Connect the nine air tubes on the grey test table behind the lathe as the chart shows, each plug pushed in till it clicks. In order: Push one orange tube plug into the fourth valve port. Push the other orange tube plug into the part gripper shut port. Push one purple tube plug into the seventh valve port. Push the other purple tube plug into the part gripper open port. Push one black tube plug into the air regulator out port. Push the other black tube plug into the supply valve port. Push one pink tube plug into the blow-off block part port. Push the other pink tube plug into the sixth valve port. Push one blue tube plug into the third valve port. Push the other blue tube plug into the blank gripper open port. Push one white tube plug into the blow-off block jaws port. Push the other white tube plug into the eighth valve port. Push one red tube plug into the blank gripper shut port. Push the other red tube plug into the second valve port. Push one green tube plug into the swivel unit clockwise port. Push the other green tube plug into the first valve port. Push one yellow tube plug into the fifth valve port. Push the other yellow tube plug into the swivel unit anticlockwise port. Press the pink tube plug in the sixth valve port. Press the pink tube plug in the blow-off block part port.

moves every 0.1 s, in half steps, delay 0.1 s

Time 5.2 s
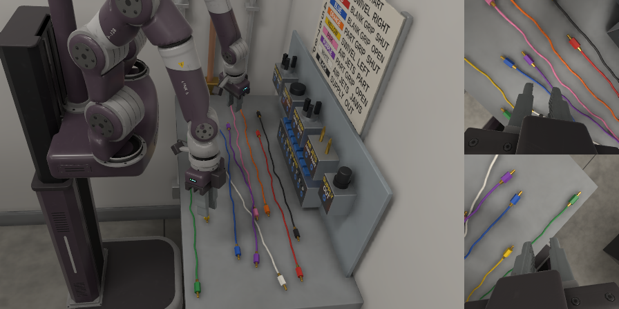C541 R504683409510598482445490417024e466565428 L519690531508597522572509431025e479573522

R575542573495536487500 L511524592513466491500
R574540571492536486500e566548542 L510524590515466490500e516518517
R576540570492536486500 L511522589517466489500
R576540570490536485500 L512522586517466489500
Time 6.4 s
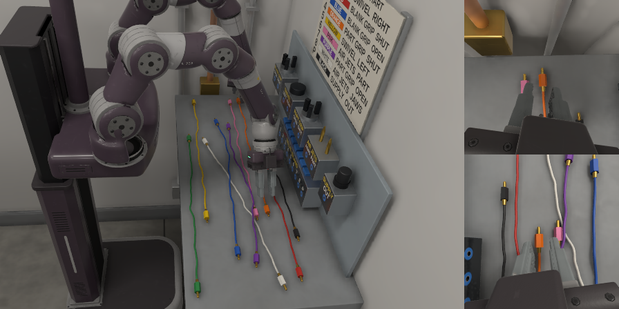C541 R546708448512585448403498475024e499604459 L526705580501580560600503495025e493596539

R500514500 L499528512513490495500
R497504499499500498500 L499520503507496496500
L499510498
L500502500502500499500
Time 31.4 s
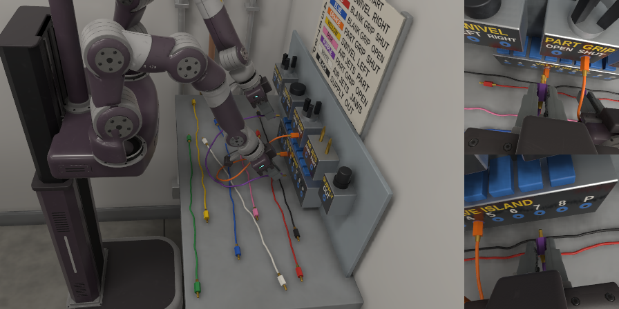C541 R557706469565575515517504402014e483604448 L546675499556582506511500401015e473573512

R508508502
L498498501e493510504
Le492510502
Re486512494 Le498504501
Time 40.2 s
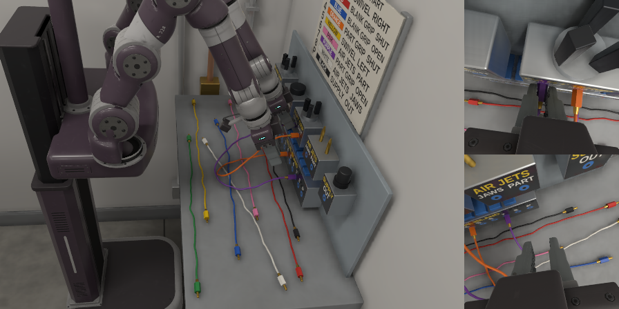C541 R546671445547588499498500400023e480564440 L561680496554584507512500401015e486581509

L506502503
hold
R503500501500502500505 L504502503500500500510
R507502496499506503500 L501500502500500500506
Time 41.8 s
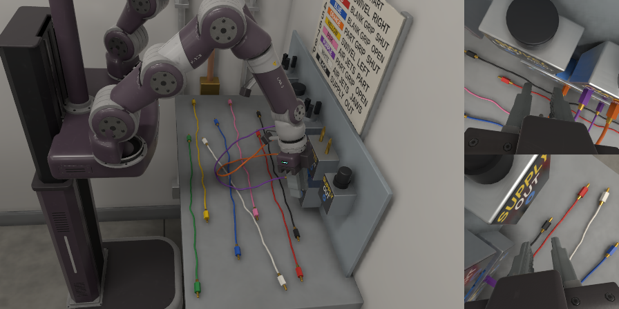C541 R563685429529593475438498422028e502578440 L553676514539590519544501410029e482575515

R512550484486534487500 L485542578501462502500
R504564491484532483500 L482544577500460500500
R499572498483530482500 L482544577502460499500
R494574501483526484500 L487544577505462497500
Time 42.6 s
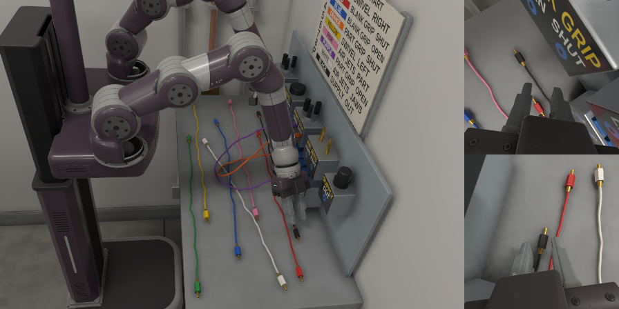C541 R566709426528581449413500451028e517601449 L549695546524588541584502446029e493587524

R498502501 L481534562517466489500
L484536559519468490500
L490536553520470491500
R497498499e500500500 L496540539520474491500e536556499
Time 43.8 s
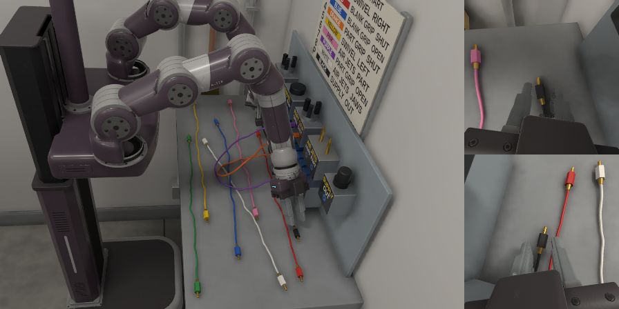C541 R566710426529581449413500451028e517603450 L546711563514574566598500480029e504608526

hold
R497498499
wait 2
R502504504500502500484 L501506502
R506512506 L504514507498502501500
R508520511498504501500 L504524512
R509526513497506499500 L503530510
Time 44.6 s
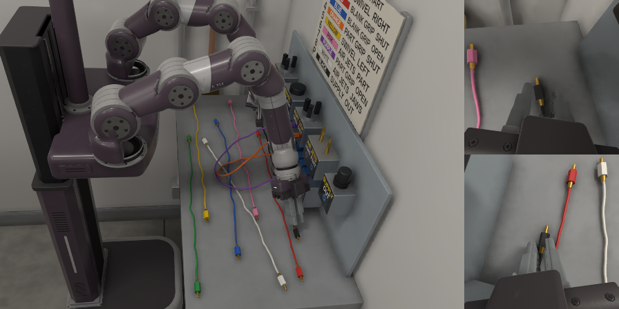C541 R566712427528581448412500452012e518604450 L546713564514574565598500479029e504609527

R505526509 L503530505
R502522504 L498524501
R498514501 L497514499
R497508499 L497506499
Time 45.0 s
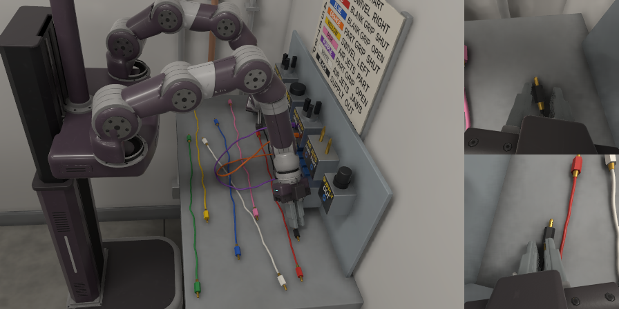C541 R568717429527580447411500455012e520610452 L547719565513575565598500479029e506615528

R497504499
R497502499500500500516 L498500501500500500472
R496500500
R494500497
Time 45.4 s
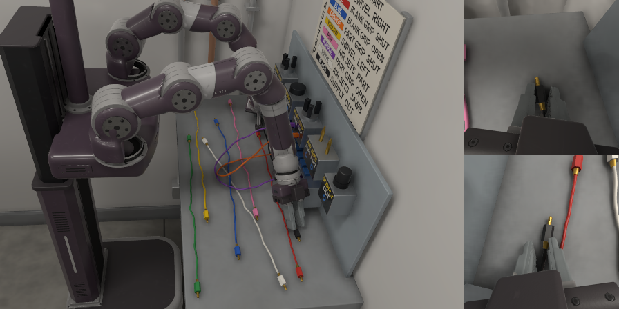C541 R568718429527580447411500455029e520611452 L547720565514574565598500479016e506616528

R496498488
R498500479
R500500475
R500500475
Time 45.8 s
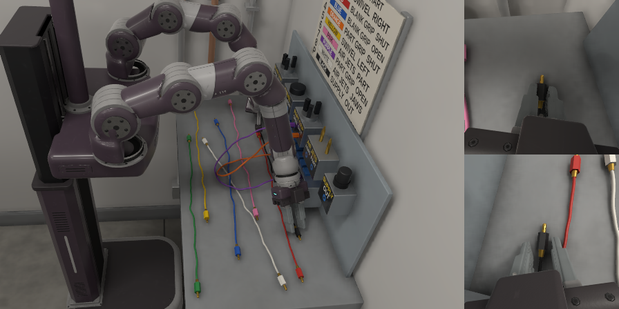C541 R567718426527580447411500455028e520611451 L547720565514574565598500479015e506616528

R500500484
hold
R498500496500500500500
R499500498500500500471
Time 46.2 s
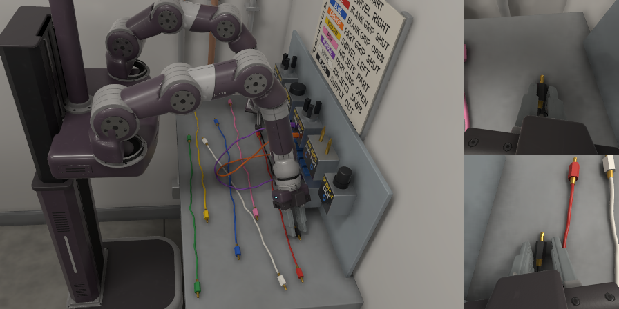C541 R568718424527581447411500454028e521611449 L547720565514574565598500479015e506616528

hold
hold
hold
hold
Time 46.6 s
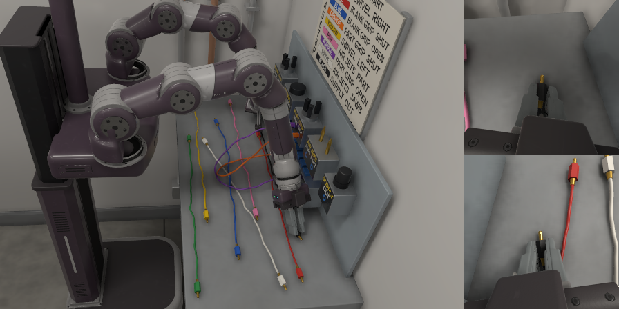C541 R568718423527581447411500455013e521611448 L547720565514574565598500479015e506616528

hold
R490492498 L492490498
R480478497503500501500 L485476497497502499500
R463460495503498501500 L470456495
R447450490504498503500 L455444492496502502500
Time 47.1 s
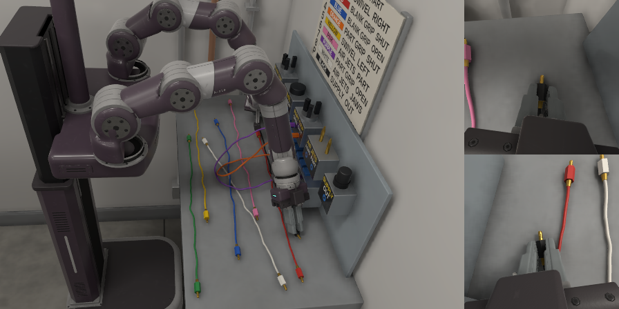C541 R566716423527581448411500454013e520608448 L545717565515575564598500478015e505613528

R430452483504498503500 L440446485495504503500
R419462475505496504500 L430456476493504504500
R408474468506494506500 L424470468493506504500
R403482463506494506500 L421482463493506504500
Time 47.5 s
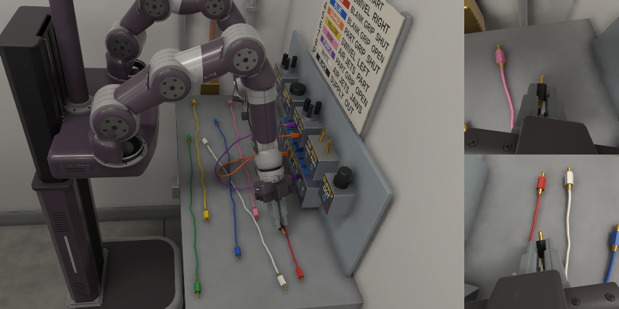C541 R551707419527583452413500451013e514595445 L533707561516578561597500475015e498600527

R417486467505494504500 L431490469495506503500
R434490474504496503500 L446492475495504503500
R445492477504498503500 L455494479495504503500
R446492479504496503500 L456492478495504503500
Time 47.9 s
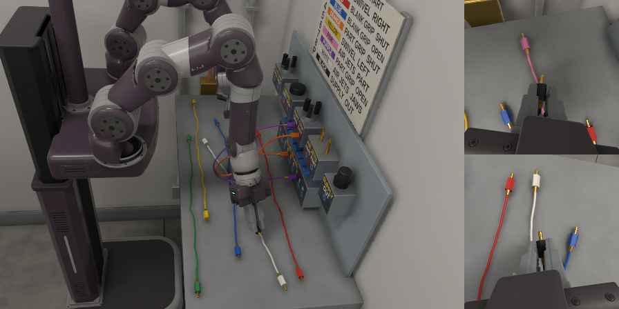C541 R536705413527585456415500447013e508588439 L520705555517580557596500471015e490593524

R439482478505492504500e432480471 L451482467492508502500e487488493
R436470478506488506500e424468468 L449470455490512503500
R453454484509482509500e425452470 L468454440489518506500
R478440493509476509500e459468483 L494440429488524507500e428446484
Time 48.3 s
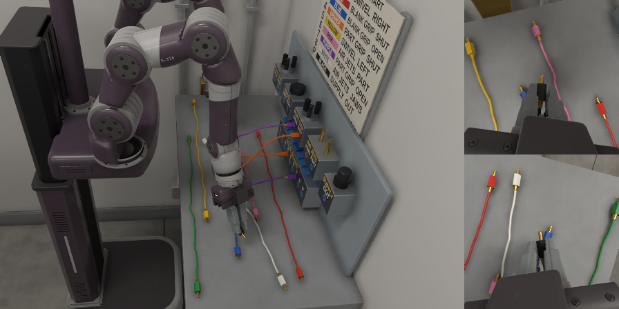C541 R524700409528588461419500441013e495584433 L511700547520584551593500464015e484586521

R503432501512474510500e448438483 L513434423486526508500
R514434506512472510500 L523436420486528508500
R527440508511470508500 L531444413489528508500
R535456511506470508500 L539458407490530507500
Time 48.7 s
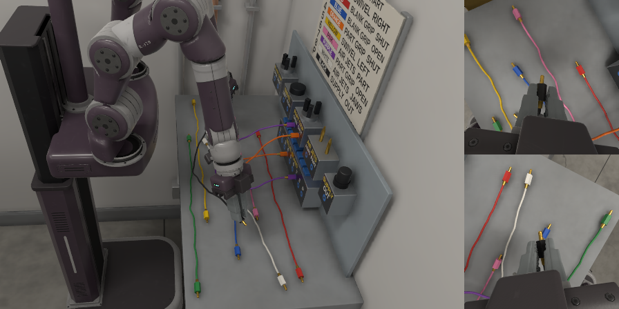C541 R524687409528592473432500427013e483572429 L514687531525589539585500447015e473574517

R544470510505472504500 L546472403491530505500
R552480513504472503500 L548480399493530504500
R554482512503470501500 L547484398495530503500
R552480513500470500500 L547484398498530501500
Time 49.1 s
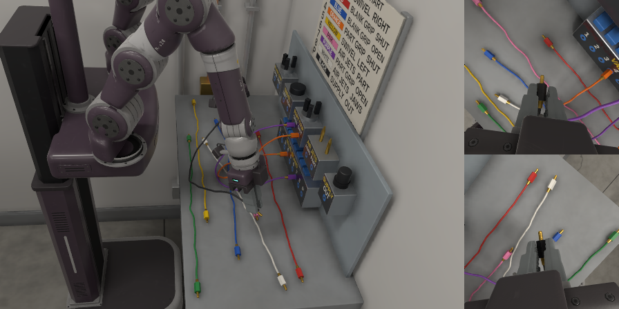C541 R533682411529594482448499415013e485566427 L523682510528591529572500430015e472571511

R552478513499472498500 L547484398499528498500
R550480514501472497500 L547484398499528498500
R549482515500470496500 L547484398500530496500
R548482513499470494500 L547486398501530493500
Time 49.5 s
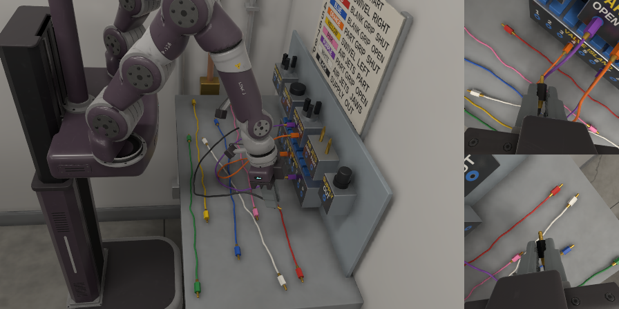C541 R544678414532594488466500406013e487567427 L533679490533591523557500418015e474574503

R546482514498472492500 L545494401503530489500
R542482514499472489500 L542508405503530489500
R537484514498472488500 L537530412503530485500
R532486513500472487500 L533552421504530482500
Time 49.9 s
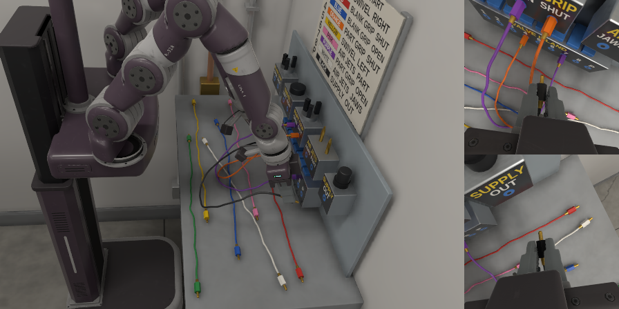C541 R554675416540592495486500401013e489568427 L542679469543588518538500408015e477580493

R527486513500472487500 L528566430503530480500
R526486511500472484500 L527572436503528480500
R526492511500474484500 L531574443503526480500
R528498510500478484500 L539576450503524480500
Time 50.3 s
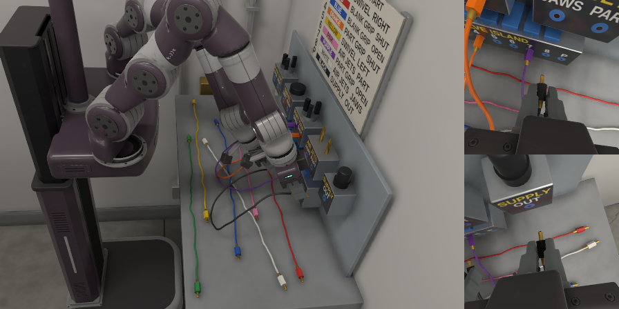C541 R560673418549587504506501400013e489569426 L548694455557581511520500402015e481594483

R530508509500484487500 L546572467501520481500
R529518507501488488500 L551562484500514487500
R522518507 L541544496500508491500
R512510505 L528526501
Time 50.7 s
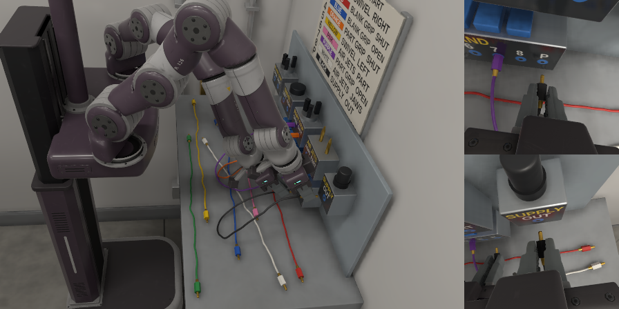C541 R566676420556582509516500401013e493572424 L558708450566575506508500400015e486611478

R502502504 L513510502
L503502501499500498500
L498498501
hold
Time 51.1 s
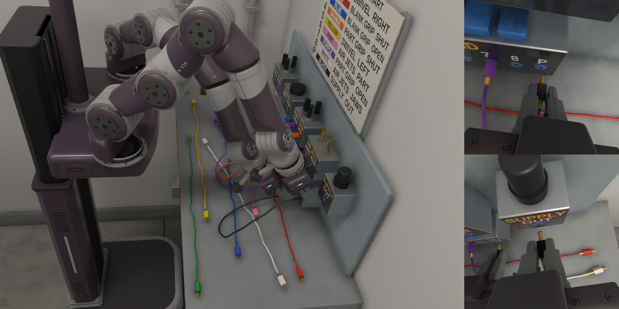C541 R568677420556582510517500401013e495574423 L561710449567574505507500400015e488616478

R499500503
hold
L499496503
R502500504501500497500 L500494504500498500500
